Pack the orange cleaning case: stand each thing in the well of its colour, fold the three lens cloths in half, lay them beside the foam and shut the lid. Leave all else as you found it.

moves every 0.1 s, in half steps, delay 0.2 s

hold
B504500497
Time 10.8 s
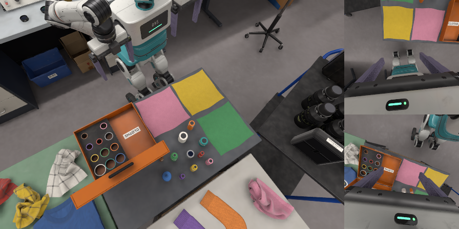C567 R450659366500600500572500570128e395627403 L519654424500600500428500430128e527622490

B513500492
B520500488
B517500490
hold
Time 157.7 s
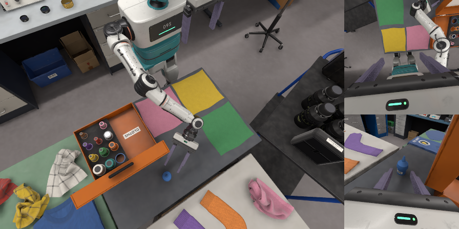C567 R508739272458547423412500548063e477675356 L530631390500600500419500441128e547600454

hold
hold
R495500489
R490502481
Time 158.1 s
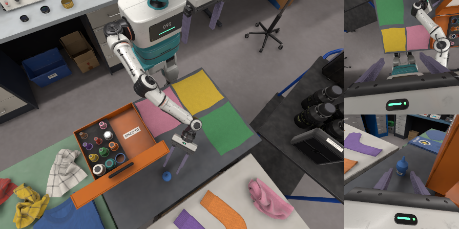C567 R508739272458547423412500548063e476675356 L530631390500600500419500441128e547600454

R487504476
R487502474
R485502474
R487504476
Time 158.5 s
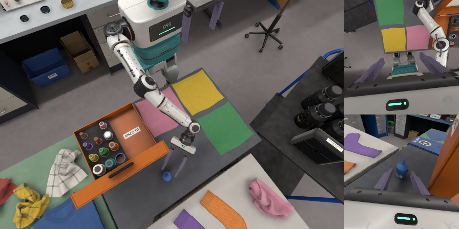C567 R506739268458547423412500548063e476676356 L530631390500600500419500441128e547600454

R489502478
R490502481
R493502489
hold
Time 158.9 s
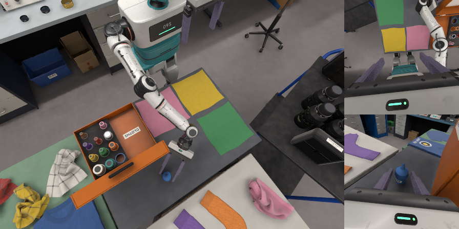C567 R503740262458547423412500548063e476678356 L530631390500600500419500441128e547600454

hold
hold
R500498500500500500496
hold
R500500500
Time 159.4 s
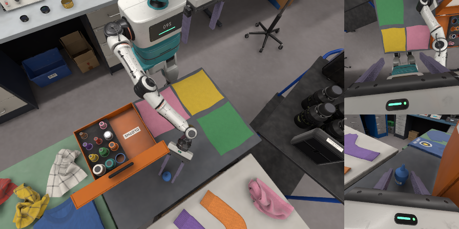C567 R503740262458547423412500548063e476679357 L530631390500600500419500441128e547600454

R500502500500500500496
hold
R500500500500500500496
hold
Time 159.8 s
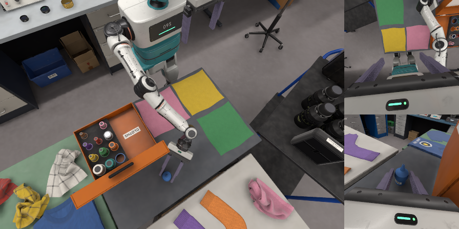C567 R503740261458547423412500548055e476679357 L530631390500600500419500441128e547600454

R500500500500500500496
hold
R500500500500500500496
hold
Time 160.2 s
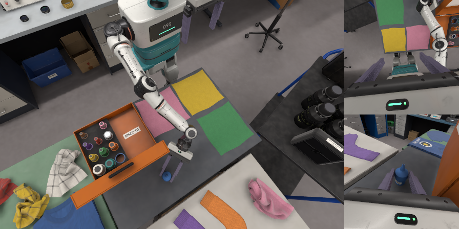C567 R503740261458547423412500548048e476679357 L530631390500600500419500441128e547600454

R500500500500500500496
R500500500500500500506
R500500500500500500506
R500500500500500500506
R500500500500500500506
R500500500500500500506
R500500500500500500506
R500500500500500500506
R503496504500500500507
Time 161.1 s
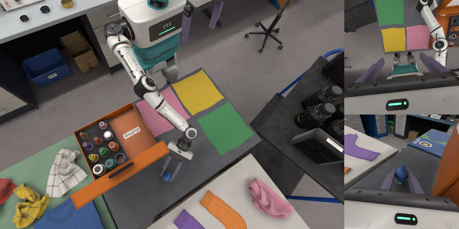C567 R503740262458547423412500548043e476679357 L530631390500600500419500441128e547600454

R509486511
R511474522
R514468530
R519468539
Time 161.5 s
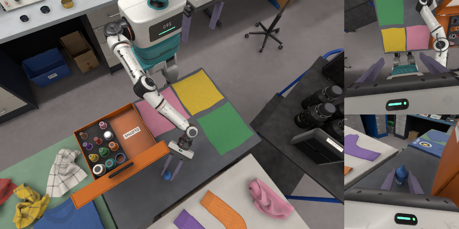C567 R504737264458547422412500548042e475676355 L530631390500600500419500441128e547600454

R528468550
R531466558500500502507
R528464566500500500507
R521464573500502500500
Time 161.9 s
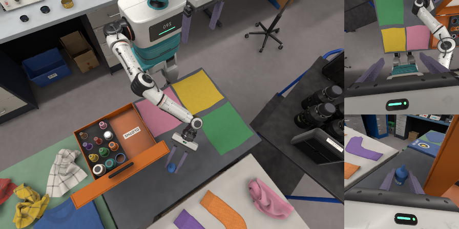C567 R509731273458547422412500547045e474670354 L530631390500600500419500441128e547600454

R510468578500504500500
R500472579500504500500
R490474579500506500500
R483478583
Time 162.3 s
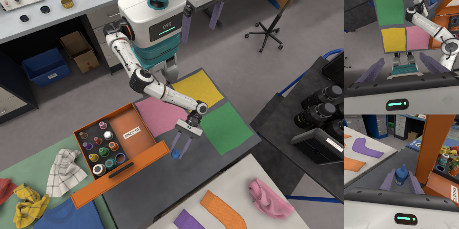C567 R513723289458547422412501548043e474662354 L530631390500600500419500441128e547600454

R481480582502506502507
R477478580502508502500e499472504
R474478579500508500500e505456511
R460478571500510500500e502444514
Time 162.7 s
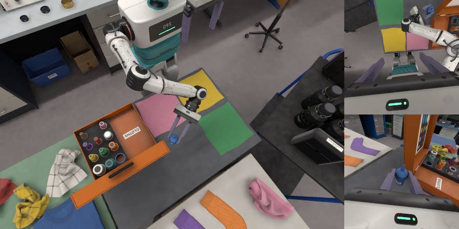C567 R509718309455547424414500551043e471654354 L530631390500600500419500441128e547600454

R442480559502512500500e485450506
R425484537502514500500e473450503
R414488513500514502500e460460495
R412492495500516502500
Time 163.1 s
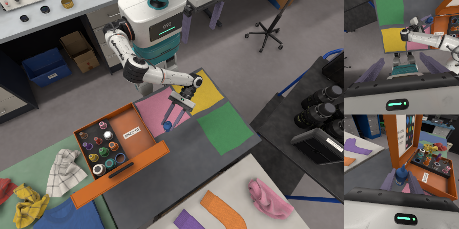C567 R500713321451547426417501555043e470645355 L530631390500600500419500441128e547600454

R414494483502516500500
R417496473502512500500
R420496467500510500500
R422496462500510500500
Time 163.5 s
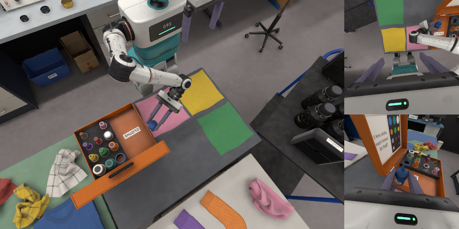C567 R479711319443547433423500564042e455639352 L530631390500600500419500441128e547600454

R427498454500508500500
R432498449500506500500
R435498445500506502500
R437500441500506502500
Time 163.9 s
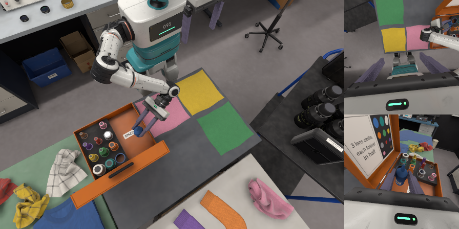C567 R464711311440548436427500569042e443638350 L530631390500600500419500441128e547600454

R442502438
R446504436498502500500e446520497
R448508435498504500500e444540493
R456520438e459548491
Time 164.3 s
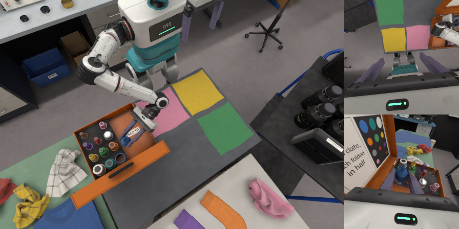C567 R450711297437547438430500571042e431639349 L530631390500600500419500441128e547600454

R465536447500502500500e477546491
R478548465500502500500e493544491
R492554483e503546490
R501550496498500500500e505538493
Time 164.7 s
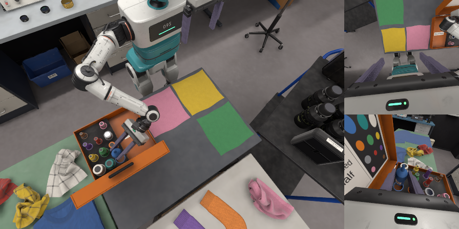C567 R441717285435547440432500574042e422648347 L530631390500600500419500441128e547600454

R502544500
R502530500500502500500
hold
R500502502
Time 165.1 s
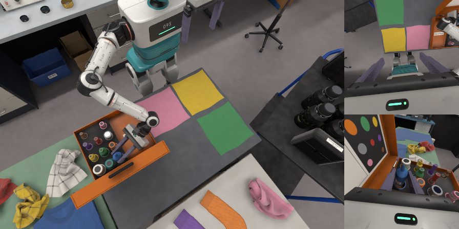C567 R441727284435547440433500574042e424657346 L530631390500600500419500441128e547600454

hold
hold
hold
R500506500
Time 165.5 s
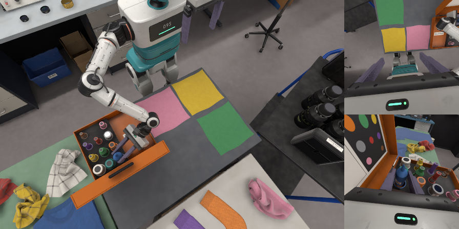C567 R441728284434547441433500574042e424658346 L530631390500600500419500441128e547600454

R498512502
R498518502
R500522500
R500524500
R500524500
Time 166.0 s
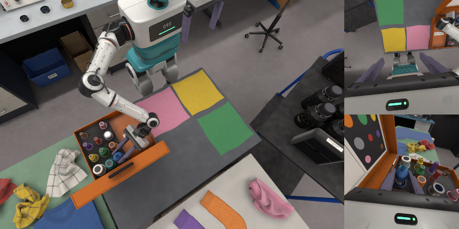C567 R440731284434547441433500574042e425659345 L530631390500600500419500441128e547600454

R500526500
R500524500
hold
hold
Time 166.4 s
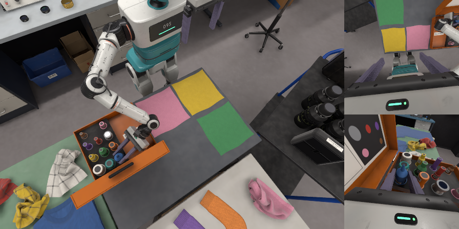C567 R440737284434547441433500574042e427662345 L530631390500600500419500441128e547600454

hold
R500502500500500498511
hold
hold
